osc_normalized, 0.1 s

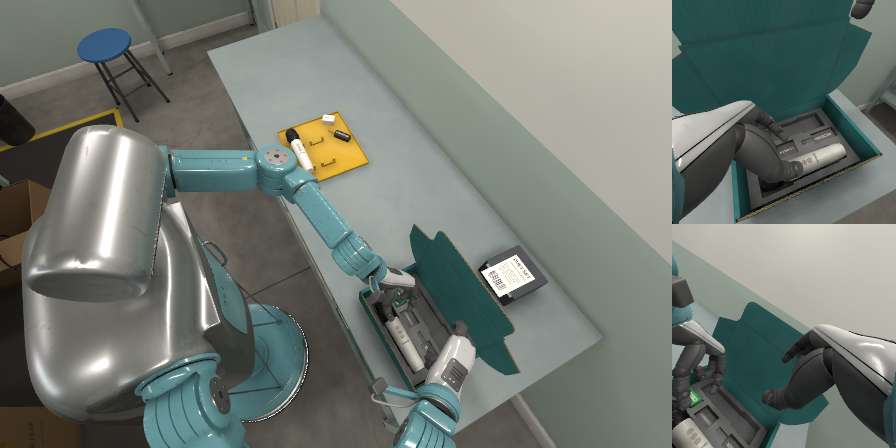R 499 -320 261, 32 36 -88, 88 24 42, 34, tips 15 13 124, 15 81 125, 6 44 74. L 485 -219 129, -19 -55 -82, -97 -1 23, 24, tips 15 -20 124, 15 -74 125, 7 -43 74. Base. Camera 285 -336 939, 19 43 -88, 89 -45 -3

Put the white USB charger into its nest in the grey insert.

[0.000, 0.000, 0.000, 0.000, 0.000, 0.000, 0.28, 0.000, 0.000, 0.000, 0.000, 0.000, 0.000, 0.000, 0.000, 0.000, 0.029, 0.138, 0.029, 0.000, -0.013, 0.042, 0.51, 0.000, 0.000, 0.000, 0.000, 0.000, 0.000, 0.000, 0.001, 0.007, 0.000, 0.000, 0.000]
